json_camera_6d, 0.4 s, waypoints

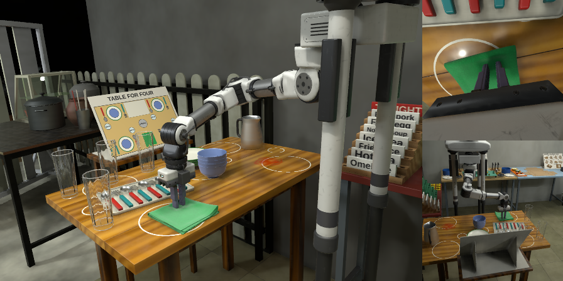R -101 195 1036, 3 96 27, 71 -21 67, 16. Base. Camera 1216, -5 -96 -27
{"arm": {"position": [-0.101, 0.195, 1.036], "rotation": [-0.700, -0.169, 0.694, 0.714, -0.213, 0.667], "gripper": 0.016}, "base": [0.000, 0.000, 0.000]}

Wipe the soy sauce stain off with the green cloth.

{"arm": {"position": [-0.138, 0.222, 0.972], "rotation": [-0.701, -0.155, 0.696, 0.712, -0.219, 0.668], "gripper": 0.016}, "base": [0.000, 0.000, 0.000]}
